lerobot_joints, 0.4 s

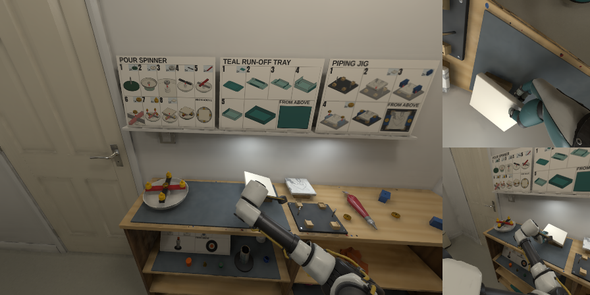R joints 1 49 113 12 -81 -113, 457 -556 106, 66 -74 -16, -3 18 -98, 10, tips 18 38 123, 23 65 124, 7 61 124, -10 43 56, -22 42 51. Torso joints 345. Base. Head -38 24. Camera 82 -69 617, 71 -55 -44, -61 -79 2
{"j1.pos": 1.1, "j2.pos": 48.6, "j3.pos": 112.5, "j4.pos": 12.2, "j5.pos": -80.8, "j6.pos": -113.2, "grip.pos": 11, "thumb_x.pos": 18.3, "thumb_y.pos": 37.5, "thumb_z.pos": 122.9, "index_x.pos": 22.7, "index_y.pos": 64.5, "index_z.pos": 123.7, "middle_x.pos": 6.7, "middle_y.pos": 61.1, "middle_z.pos": 123.6, "ring_x.pos": -10.2, "ring_y.pos": 43.4, "ring_z.pos": 55.5, "little_x.pos": -22.2, "little_y.pos": 42.2, "little_z.pos": 51.0, "t1.pos": 344.9, "forward.pos": 0.0, "left.pos": 0.0, "turn_left.pos": 0.0, "pan.pos": -37.6, "tilt.pos": 24.0}

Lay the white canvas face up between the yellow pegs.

{"j1.pos": 1.4, "j2.pos": 47.9, "j3.pos": 113.0, "j4.pos": 11.5, "j5.pos": -81.5, "j6.pos": -113.6, "grip.pos": 0, "thumb_x.pos": 14.9, "thumb_y.pos": 61.5, "thumb_z.pos": 111.9, "index_x.pos": 22.1, "index_y.pos": 55.8, "index_z.pos": 120.9, "middle_x.pos": 5.7, "middle_y.pos": 51.1, "middle_z.pos": 119.6, "ring_x.pos": -10.4, "ring_y.pos": 42.8, "ring_z.pos": 55.6, "little_x.pos": -21.8, "little_y.pos": 42.2, "little_z.pos": 51.2, "t1.pos": 344.9, "forward.pos": 13.9, "left.pos": 77.5, "turn_left.pos": -0.1, "pan.pos": -37.5, "tilt.pos": 24.0}
